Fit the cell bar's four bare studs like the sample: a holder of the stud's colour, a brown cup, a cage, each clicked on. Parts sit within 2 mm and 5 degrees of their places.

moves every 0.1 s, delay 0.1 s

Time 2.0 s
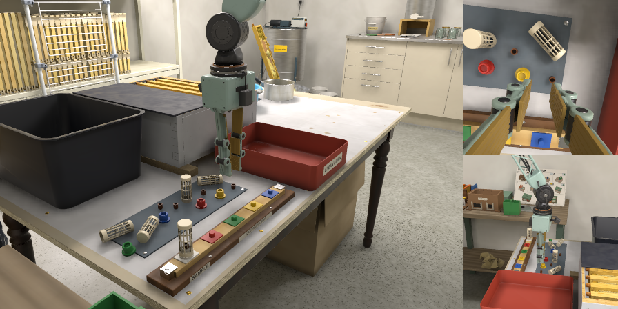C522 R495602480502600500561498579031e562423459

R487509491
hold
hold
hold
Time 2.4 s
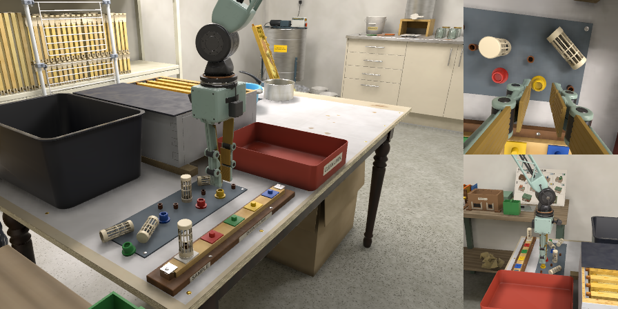C522 R492604478501600500561499579031e560425458

R500502500
R498510498
R497518497500500501500
R498520498
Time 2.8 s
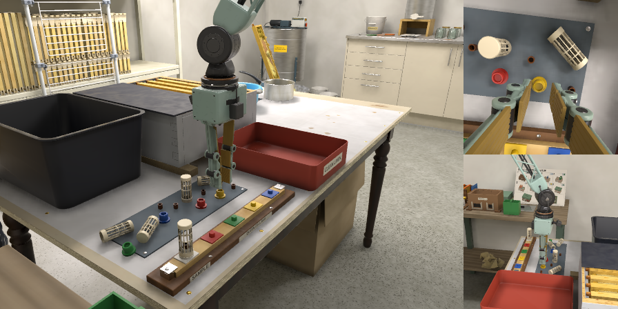C522 R491608477500600500561500579031e558427458

R500515500500500501480
R500508500
R500504500
hold
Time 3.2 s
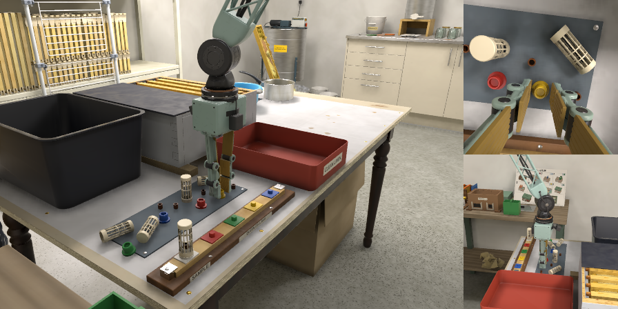C522 R491612477499600500561501579021e556430459

hold
hold
hold
R505488494
R512476486
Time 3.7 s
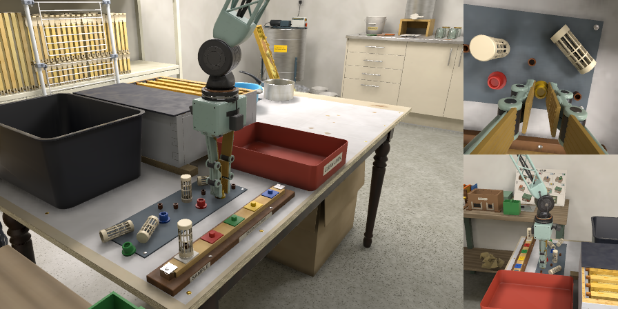C522 R492612477499600500561501579019e557429458

R522471474
R530478464
R536486458500500498500
R536491458
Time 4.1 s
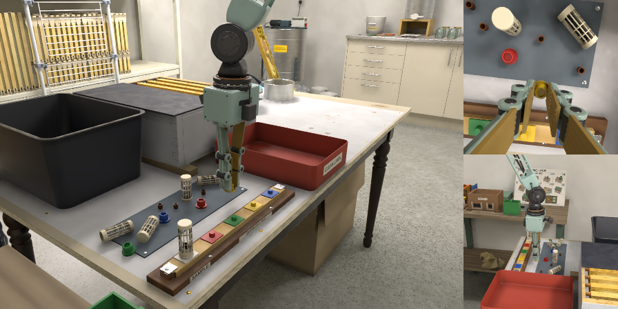C522 R502602465497600501561501579019e565415449

R528500468499500497500
R518505479
R508506490
R503503497
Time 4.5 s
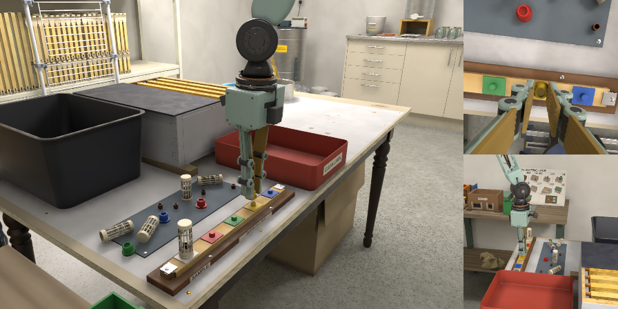C522 R512601453499600501561500579019e566412443

hold
hold
R500504500
R500507500
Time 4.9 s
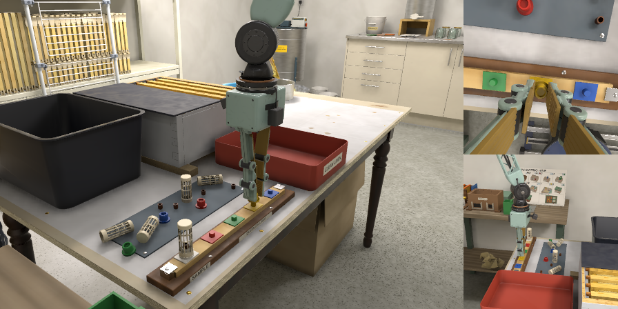C522 R512602453500600500561500579019e566413443

R500508500
R500506500
R500508500
R500512501
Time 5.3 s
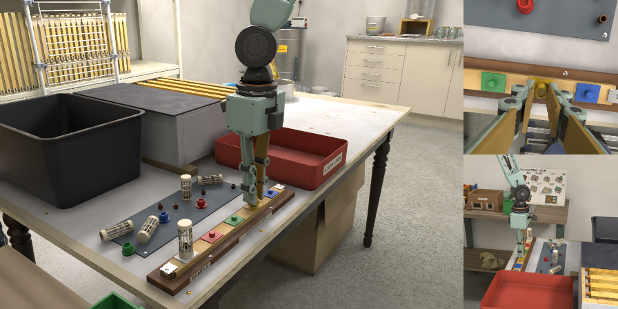C522 R512604453500600500561500579019e564414443

R500515501
R500518501
hold
R499501500
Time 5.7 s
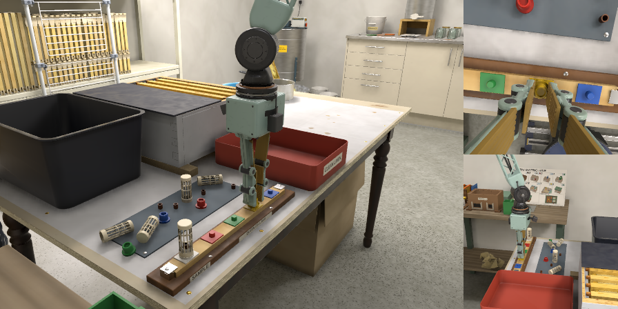C522 R512605453499600500561500579019e564415443

R499501500499500499500
hold
hold
hold
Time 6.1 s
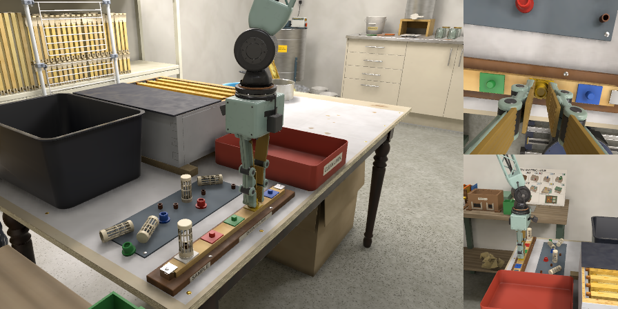C522 R512605453500600499561500579019e564415444

R499500500500500500514
hold
hold
hold
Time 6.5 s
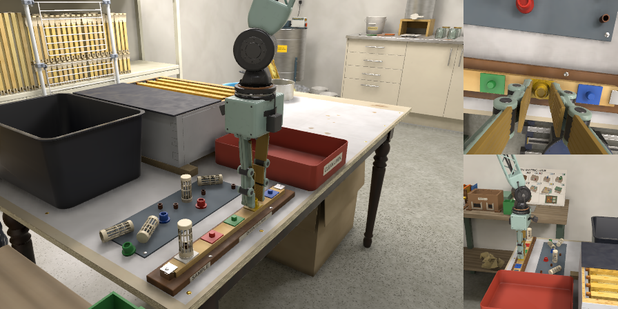C522 R512605453500600499561500579034e564415444

hold
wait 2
R498488501
R493478503
R478479508
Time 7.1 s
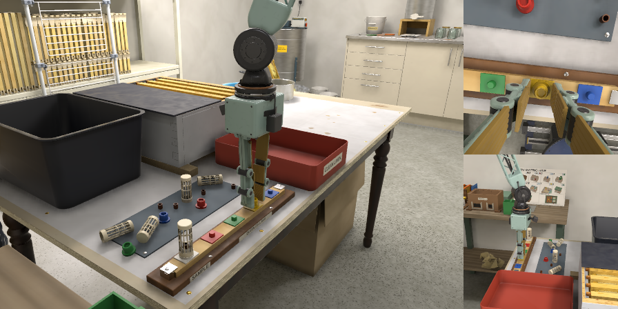C522 R511603453500600499561500579034e566412443

R463491513500500500497
R456503516
R456507516501500501500
R456512516
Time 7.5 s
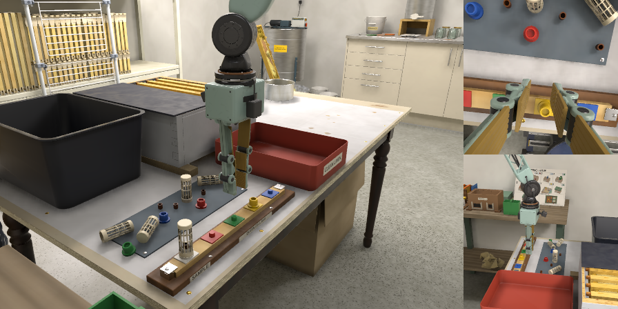C522 R497599458501600499561500579031e561419446

R458514515
R466513512
R477509508
R489504503
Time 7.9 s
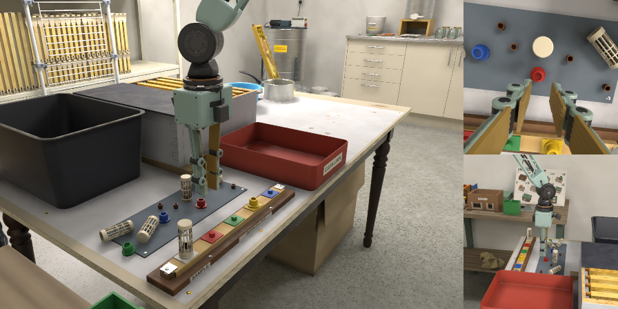C522 R482604463502600500561499579031e555428448

R497502501
hold
hold
R499509500
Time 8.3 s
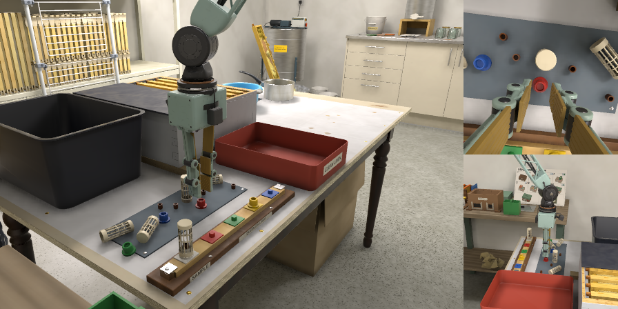C522 R480605464500600500561500579031e554429449

R499518499
R499521499
R500515500500500501480
R500508500
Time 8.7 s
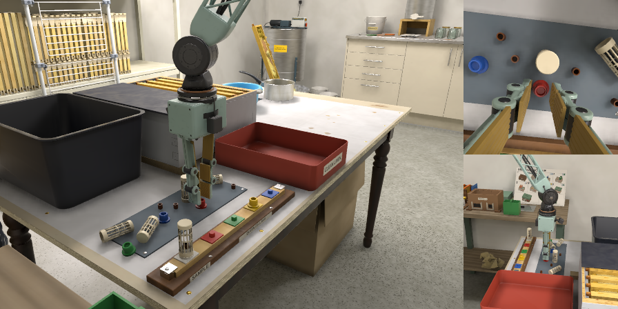C522 R479611464500600500561500579031e551434449

R500504500
R500501500500500500500
hold
hold
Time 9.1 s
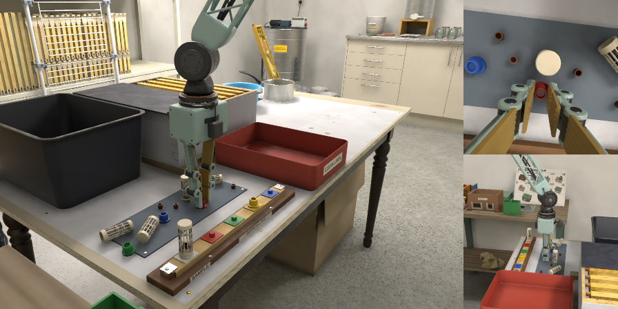C522 R479612464499600500561500579019e551435449

hold
hold
R502494490500499500500
R504487479500497500500
R507482467501492500500
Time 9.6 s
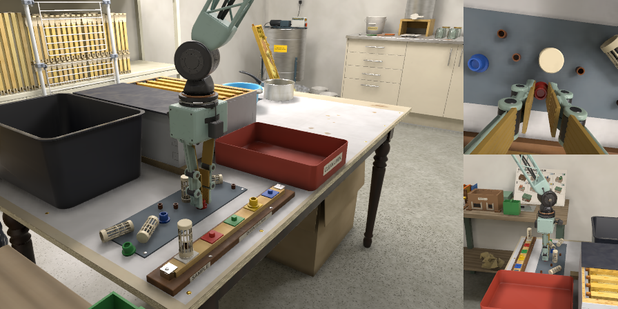C522 R480610460499600500560501580019e552432447

R508485461500488499500
R509488459500485499500
R508490462500484499500
R508492463499484499500
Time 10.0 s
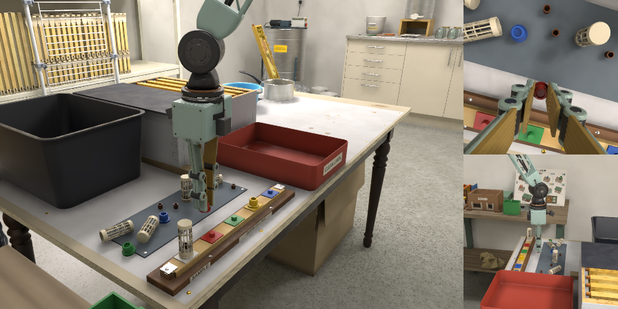C522 R484605444498600501542500591019e555425435

R508492462499484499500
R509493458499486499500
R509494457499488499500
R507498466499493499500
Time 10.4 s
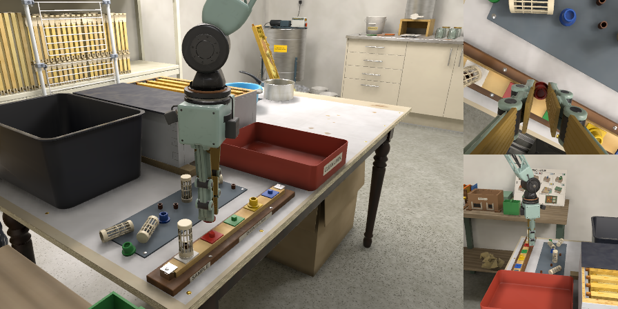C522 R487601427499600501523499597019e557421424

R504502478499497499500
R502503490
hold
R500500500
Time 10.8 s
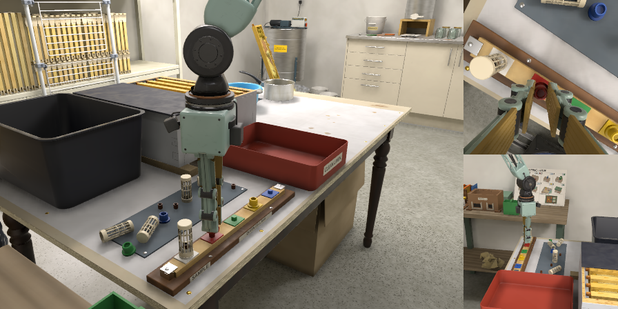C522 R489602421500600501520499598019e557421420

hold
hold
R499503500
R499506499
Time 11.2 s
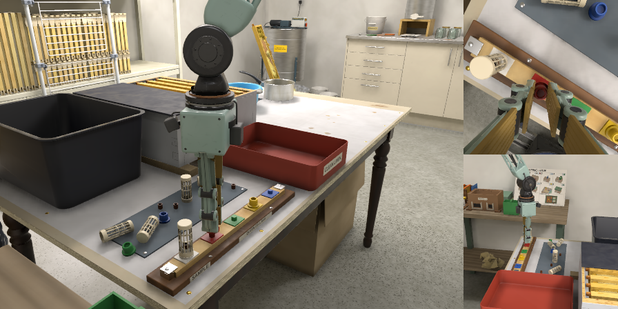C522 R489602421500600500520500598019e557421421

R499507499500499501500
R499506500
R500508500
R500512500
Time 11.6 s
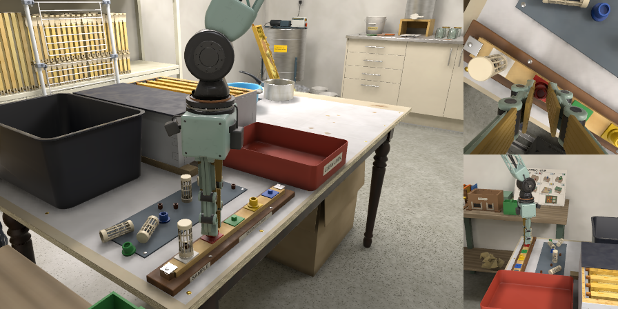C522 R488604420499600500519500598019e556422421

R500515500
R500517500
R500517500
hold
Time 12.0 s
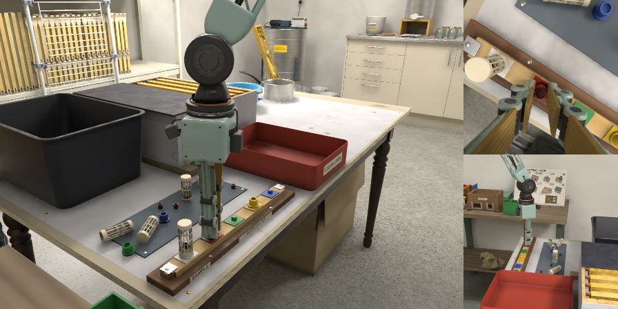C522 R488606420499600500519500598019e555423421

hold
R500507500500500500514
R500501500
R500500500
hold
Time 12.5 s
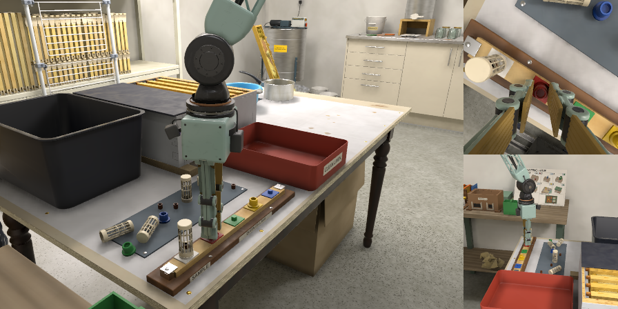C522 R488606420499600500519500598034e556423420

hold
R500499500
hold
hold
hold
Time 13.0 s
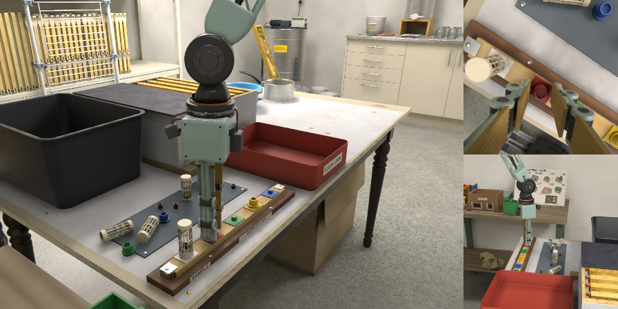C522 R488606420499600500519500598034e556423421

R499486500500499499500
R497471499500497499500
R491462498500491498500
R484466498500485497497
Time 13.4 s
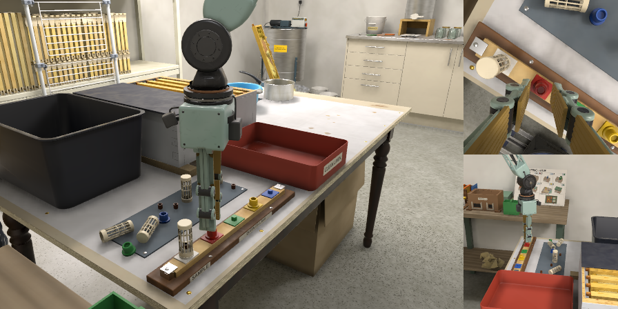C522 R487598420499600500516500599034e558420420

R477477497500482495500
R475487497500482495500
R474498497500482496500
R475502497500481496500
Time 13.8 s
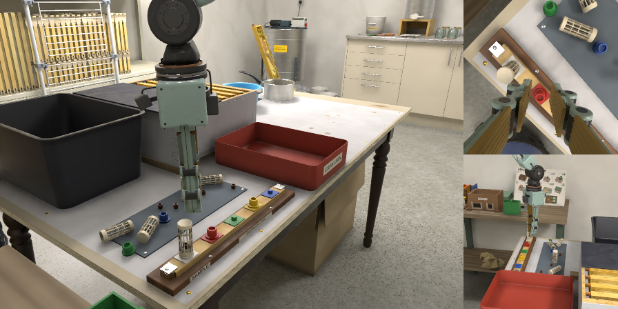C522 R477589419506600501487500599031e556422419

R477505497501481497500
R477508497501482497500
R479508498502482497500
R479509498502482498500
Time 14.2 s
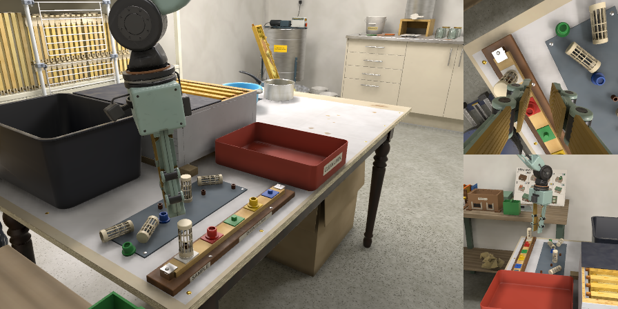C522 R467591418511599504461501592031e549433417

R479510497502481498500
R479511497502481498500
R477514497503482498500
R475515497503482498500
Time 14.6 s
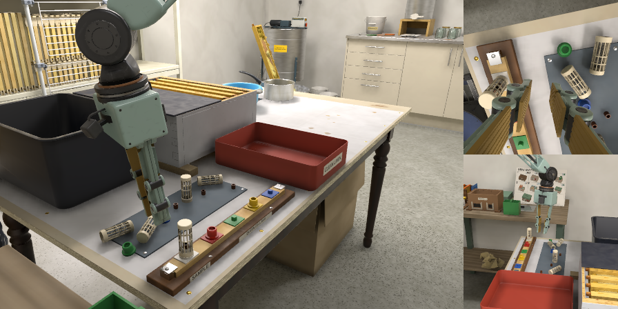C522 R458595416514598510438501578031e543444413

R469519496503482499500
R466523495503483499500
R471521496502489500500
R479517497501495501500
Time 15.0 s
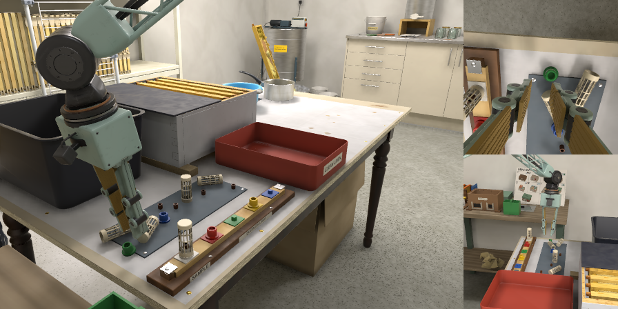C522 R446604414515597516422502562031e536463409

R489507500
hold
R500500501
hold
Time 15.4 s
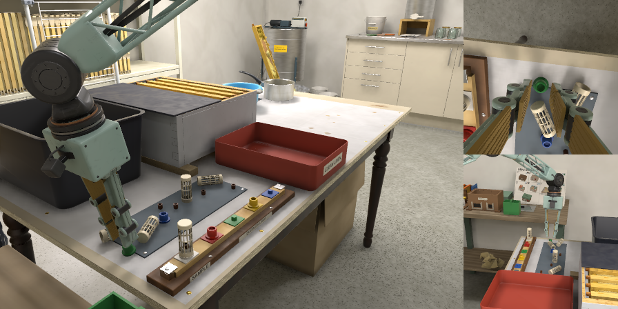C522 R443605414514598517421501561031e534466408

R500502500
R501509501
R503516503500499501500
R503519504
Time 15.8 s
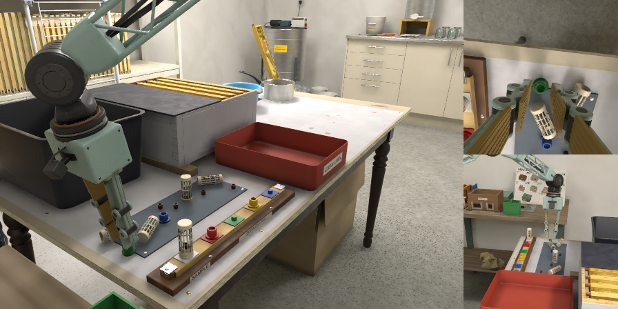C522 R443609415513598517421500561031e534467409

R502513503500500501481
R501508501
R500504500
hold
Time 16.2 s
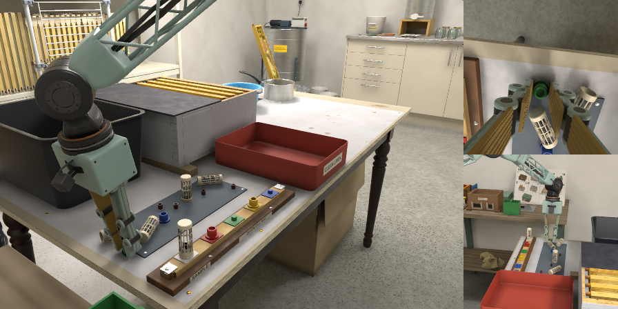C522 R444613416512598517421499561020e534468409

hold
hold
hold
R502486501
R507473503
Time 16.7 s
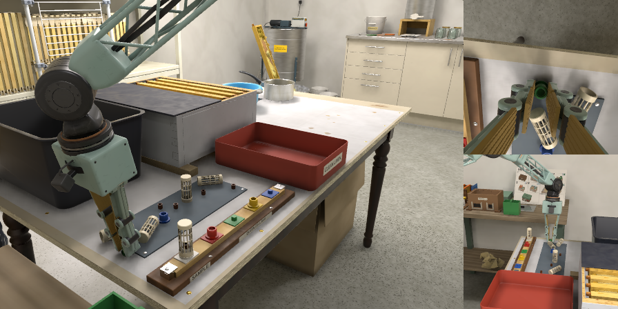C522 R444612416512598517421499561019e534467409

R521465507498500501500
R535472513497500502500
R545480517495500502500
R549488518494500502500
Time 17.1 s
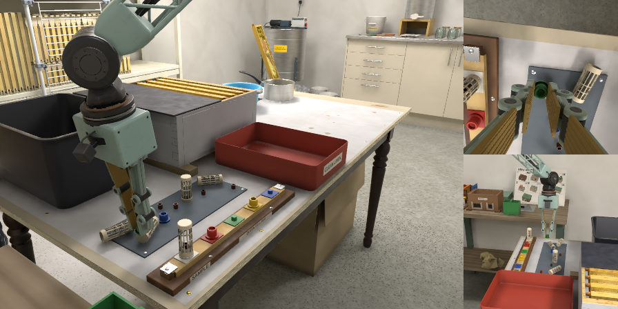C522 R457600420507599514420497560019e543444413

R551496519494500501500
R551499519494501502500
R551502519494501502500
R550504519494500501500
